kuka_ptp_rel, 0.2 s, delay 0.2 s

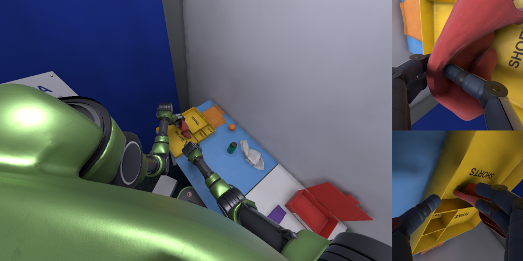R joints -58 15 63 -26 -76 -20, 427 225 92, 39 50 -77, -15 86 49, 44, tips 0 -31 145, 12 30 146, -12 30 146. L joints 25 9 85 -2 -95 -54, 553 371 157, 54 -29 -79, -69 38 -62, 3, tips 0 -8 140, 12 -28 146, -12 -29 146. Torso joints 793. Base. Camera 94 30 1001, 45 21 -87, 42 -91 0

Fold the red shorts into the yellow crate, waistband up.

L: PTP_REL {A1 -0.08, A2 0.05, A3 0.37, A4 0.00, A5 -0.42, A6 0.07}
L: GRIP(0.0)
